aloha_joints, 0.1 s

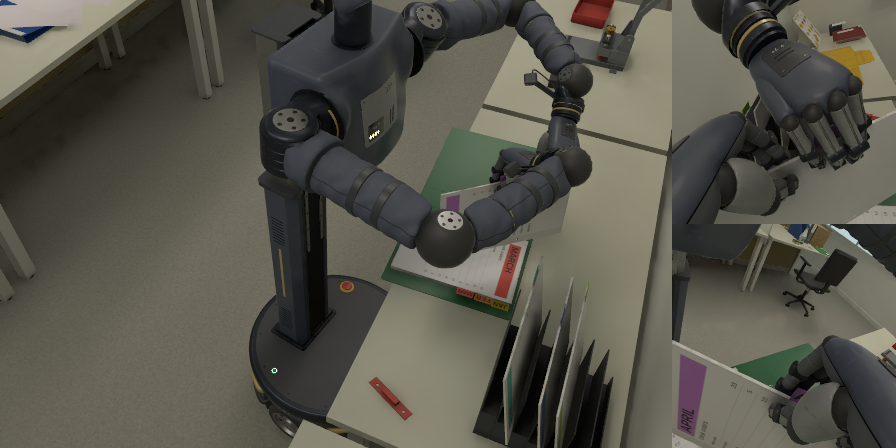R joints 86 8 -91 83 -46 77 113, 362 98 1046, -26 -2 -97, -73 66 18, 0, tips 15 40 123, 21 53 125, 4 53 124, -13 52 122, -28 53 109. L joints 62 74 -68 121 116 -44 -17, 415 162 1052, -19 -40 -90, -59 78 -22, 1, tips 16 -44 123, 21 -62 126, 4 -58 125, -12 -55 120, -27 -55 109. Torso joints 749. Base. Camera 650 -904 1990, -39 56 -73, 82 58 0
[1.086, 1.289, -1.195, 2.113, 2.020, -0.774, -0.293, 0.01, 0.016, -0.044, 0.123, 0.021, -0.062, 0.126, 0.004, -0.058, 0.125, -0.012, -0.055, 0.120, -0.027, -0.055, 0.109, 1.500, 0.134, -1.588, 1.446, -0.806, 1.347, 1.976, 0.00, 0.015, 0.040, 0.123, 0.021, 0.053, 0.125, 0.004, 0.053, 0.124, -0.013, 0.052, 0.122, -0.028, 0.053, 0.109, 0.749, 0.000, 0.000, 0.000]

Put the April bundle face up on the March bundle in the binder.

[1.104, 1.292, -1.179, 2.110, 2.036, -0.800, -0.283, 0.06, 0.016, -0.041, 0.123, 0.022, -0.065, 0.126, 0.004, -0.062, 0.125, -0.012, -0.059, 0.120, -0.027, -0.060, 0.109, 1.500, 0.137, -1.587, 1.448, -0.806, 1.343, 1.980, 0.00, 0.020, 0.073, 0.105, 0.019, 0.032, 0.115, 0.004, 0.045, 0.121, -0.011, 0.046, 0.119, -0.027, 0.051, 0.108, 0.749, 0.000, 0.000, 0.000]
